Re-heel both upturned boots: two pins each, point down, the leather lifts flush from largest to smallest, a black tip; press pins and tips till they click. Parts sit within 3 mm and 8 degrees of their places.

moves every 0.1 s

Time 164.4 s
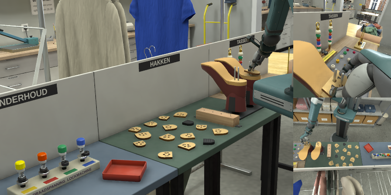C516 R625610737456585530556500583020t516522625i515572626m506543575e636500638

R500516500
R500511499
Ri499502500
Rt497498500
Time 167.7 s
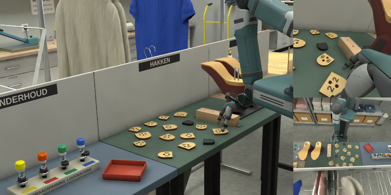C516 R574654656456590498495500600052t515501625i515593625m506543575e596520639

R500506500
hold
hold
R500504500t500504500i500495500
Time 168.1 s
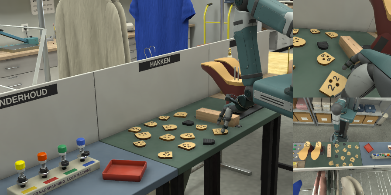C516 R574655656456590498495500600052t515501625i515593625m506543575e595521639

R500508501
R500509501t500504500i500495500
R500507500t500504500i500495500
R500504500t500504500i500495500
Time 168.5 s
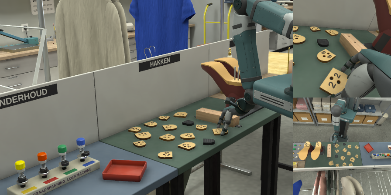C516 R574658656456590498495500600044t515506625i515586625m506543575e594525641

Rt500504500i500495500
Rt500504500i500495500
Rt500504500i500495500
Ri500495500
Rt500502500i500497500m500500499
Rt500503500i500497500m500500497
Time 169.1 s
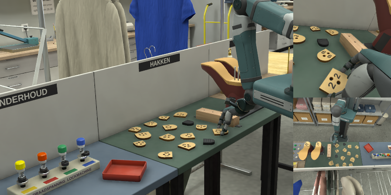C516 R574658656456590498495500600038t515509625i515581625m506543574e594525641

Rt500504500i500496500
R501500500500503503500m500500497
R501500499500506506500m500500497
R502501499500509511500
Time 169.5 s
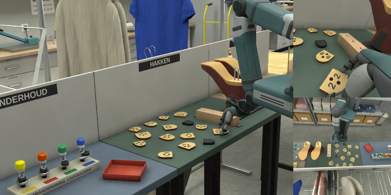C516 R574658656450587500501500600038t515509625i515580626m506543570e594527641

R502502499501512515500
R503502498501511516500
R502502499501509514500
R502502499501506510500m500501499
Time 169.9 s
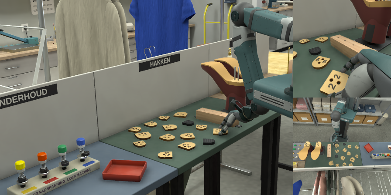C516 R574659656434574510516501599038t515509625i515581626m506543569e593536644

R501501499501504506500
R500500500501502503500
R500500500
hold
R500500500500500500500
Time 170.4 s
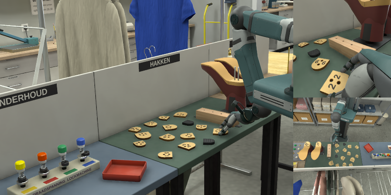C516 R575659656431571513518500598038t515509625i515580626m506544568e593540645

Rt500503500i500497500
R500499500t500501500i500499500
R500498500t500499500i500501500
R500494500500501502500t500497500i500503500
R500490500501502504500t500495500i500505500
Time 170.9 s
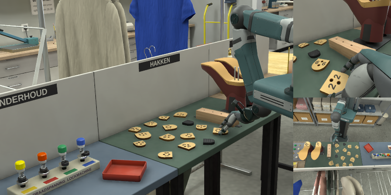C516 R574657656430571513519500598040t515508625i515582626m506544568e593539645

R499493500502504509500t500491500i500512500m500500503
R498499500503505514500t500494500i500510500m500499504
R498502500503505514500m500499504
R499502500503504512500m500500503
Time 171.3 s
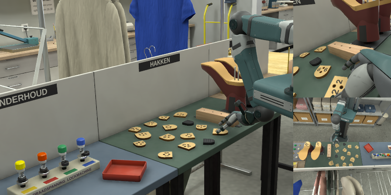C516 R573655656421558520525500597052t515501625i515593626m506543572e592546645

R500501499503503509500
hold
Rm500500501
R500500500500500501500
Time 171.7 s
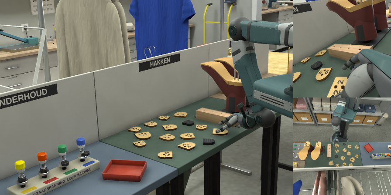C516 R573655656417550524527500596053t515501625i515593626m506544574e591551646

hold
R500500500500500500500
R500501500t500504500i500496500
R500505499
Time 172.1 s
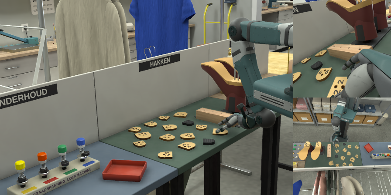C516 R573656656417550524528500596050t515502625i515591626m506544574e591551646

R499509498
R499509498t500504500i500496500
R500507499500500500500t500504500
R500505500i500496500
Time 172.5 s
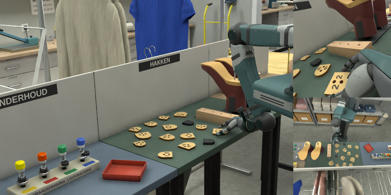C516 R573659655417550523527500596043t515507625i515587626m506544574e590555646

R500502500t500503500i500496500
Rt500503500i500496500
Rt500503500i500496500
Rt500503500i500496500
Rt500503500i500496500
Rt500501500i500498500
Rt500503500i501496500m500500498
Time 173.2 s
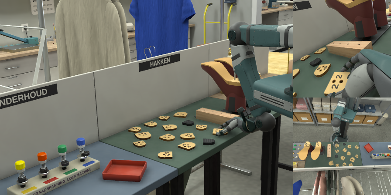C516 R573659656417550523527500596038t515510625i515582626m506543574e591555646

Rm500500497
Rt500504500m500500497
Rt500505500i500496500m500500497
Rm500500497
Rm500500497
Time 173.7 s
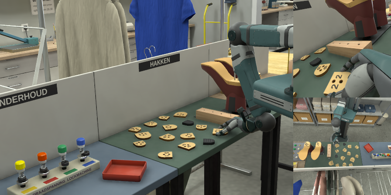C516 R573660655417550523527500596038t516510625i516582626m506544570e591555646

hold
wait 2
R500499500
hold
hold
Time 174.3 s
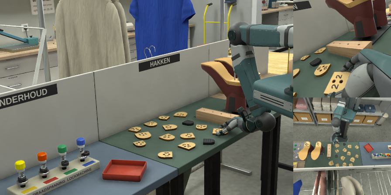C516 R573659655417550523527500596037t516510625i515582626m506544568e591555646

R500497500
R500489501
R501479502
R505467509500502500500
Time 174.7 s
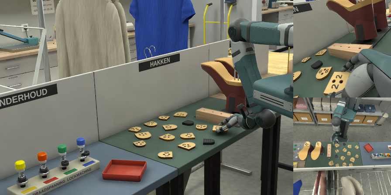C516 R573655656417550524527500596037t516510625i515582626m506544568e591550646

R510458517500505500500
R514454525500507500500
R517453530500508500500
R518454532500508500500
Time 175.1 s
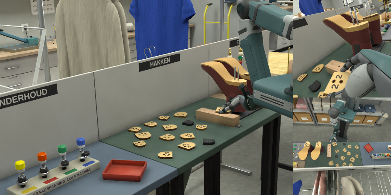C516 R579635666419550531536500593037t516510625i515582626m506544568e600527645

R519454533500508500500
R520453533501508500500
R520454533501508500500
R520454532500508500500
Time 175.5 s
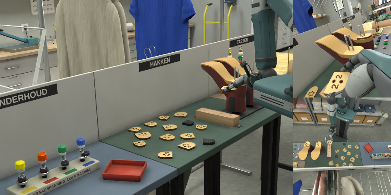C516 R587615681424550541547500588037t516510625i515582626m506544568e614504636

R521453532500507500500
R522454531500507500500
R524457533500507500500
R528470538500508500500
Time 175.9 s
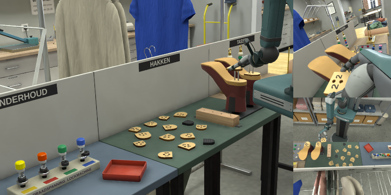C516 R596596695428550549556500583037t516510625i515582626m506544568e625487622

R532484545500509500500
R534494549500509500500
R535498550500509500500
R536500549501508500500
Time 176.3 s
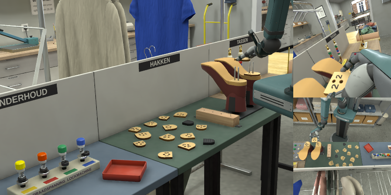C516 R610591715435550557567501575037t516510625i515582626m506544568e631488624

R536501548501508500500
R534505544500507500500
R529508537500505500500
R518512523500503499500
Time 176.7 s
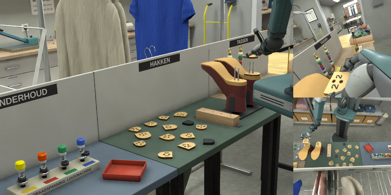C516 R623593734441550564574501568037t516510625i515582626m506544568e636495632

R509515510
R504511502
hold
hold
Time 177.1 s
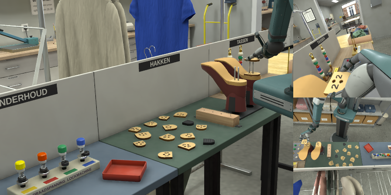C516 R626597737442551564574500567037t516510625i515582626m506544568e636498636

hold
hold
R500500500500499498500
R499501500499498496500
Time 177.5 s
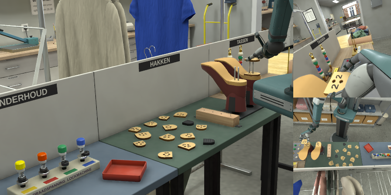C516 R626597736443552564574499568037t516510625i515582626m506544568e636498636

R499501500498498495500
R500501500498497494500
R500502500498498495500
R500504500499499497500
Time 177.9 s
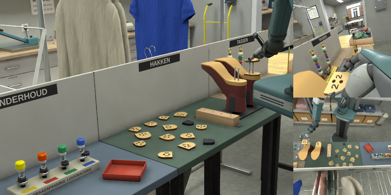C516 R626598736445558560571495570037t516510625i515582626m506544568e636498635

R500506500
R500506500
R500506500
hold
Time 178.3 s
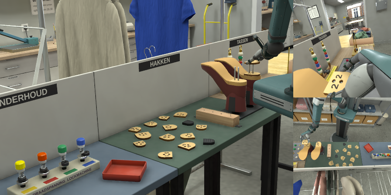C516 R626601736445558560571495570037t516510625i515582626m506544568e636499637

hold
R500500500500500500500
hold
Rt500503500i500496500
R500499500t500501500i500499500
R500497500t500499500i500501500
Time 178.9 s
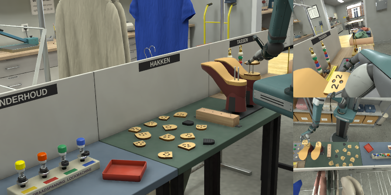C516 R626601736445558560571495570038t516510625i515582626m506544568e636499637

R500493500t500497500i500503500
R500489499
R500491499t500499500m500500501
Ri500502500m500500503
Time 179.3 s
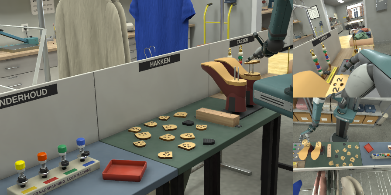C516 R626597736445558560571495570041t515508625i515585626m506544568e636497635

Rm500500505
Rt500499500
Rt500505500i500496500m500500504
R500500500498499498500t500511500i500490500
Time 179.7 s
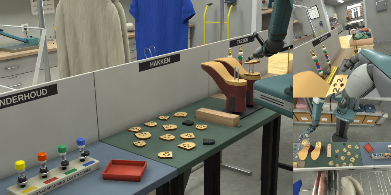C516 R626597736445558560571495570041t515508625i515585626m506544573e636497635

R500500501495498496500
R499499502492496493500t500510500i500490500
R499498502489494490500t500506499i501491499m500500499
R499497503487492488500t500501500i500496500m500501500
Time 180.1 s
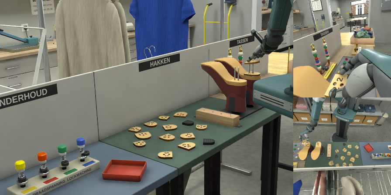C516 R625597736448570550566496575023t515520625i515573626m506543574e636495633

R499498503486491487500t500505499i500492499m500500499
R499499503489492489500t499500500i500501500m500500501
R499499502492494493500
R499499501496496496500t500499500i500504500
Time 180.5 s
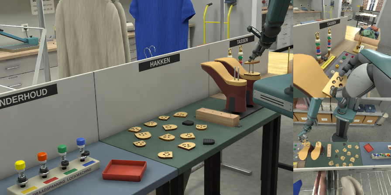C516 R625597737455584531557500582020t515522624i516571625m506543574e636494632

R500500500t500499500
R500507500500500500500
R500515500
R500520501
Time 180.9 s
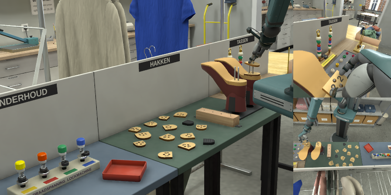C516 R625600737456585530556500583021t515521624i516572625m506544575e636495633

R500522500
R500523500i499500500
R500522500
R500519500
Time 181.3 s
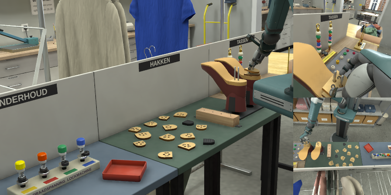C516 R625608737456585530556500583022t515521624i515572625m506544575e636500637

R500515500
R501509499
hold
Rt497500501i499500501
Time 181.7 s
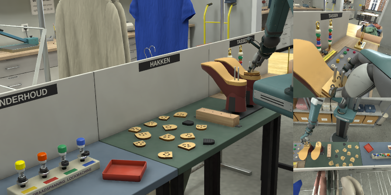C516 R625610737456585530556499583021t517521625i515572626m506544575e636501639

Rt498502500i500498500m500500499
Rt498504500i500496500m500500498
R500505500t498499500i500502500m500500499
R500500500t498488500i500512500
R500491500t498481500i500520500m500500501
R500479500t498480500i499518500
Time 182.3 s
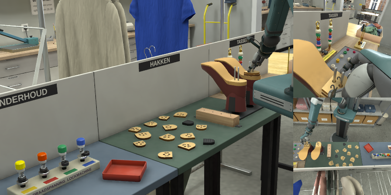C516 R625609737456585530556500583035t516513625i515582626m506543574e636500638

R498466498t500489500
R492459494500498500500i500503500
R474468485499494499500
R456481475499490498500
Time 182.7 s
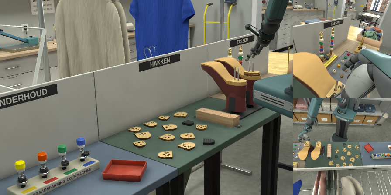C516 R620595734455585528553500585050t516502625i515591626m506544574e635491629

R448490470499488498500
R446493469499488498500
R445495469499487498500
R444497468499486498500
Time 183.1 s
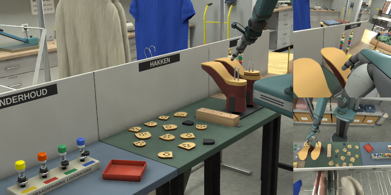C516 R598591720454587518536499593050t516502625i515591626m506544574e628486621

R443499468499486498500
R444500468499486498500
R445506469499486498500
R448515470499487498500
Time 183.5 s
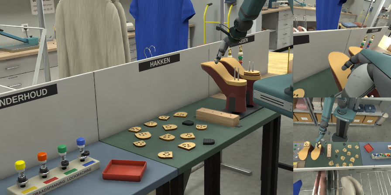C516 R575592707455589508516499599050t516502625i515591626m506544574e621484616

R452528473499488499500
R456539475499489499500
R459544477500490499500
R460544477500490499500
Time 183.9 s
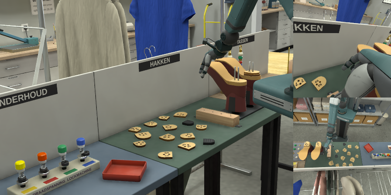C516 R557607696456590500500500600050t516502625i515591626m506544574e610491621

R461544476500490499500
R461544476500490499500
R461543477500490499500
R461544477500491500500
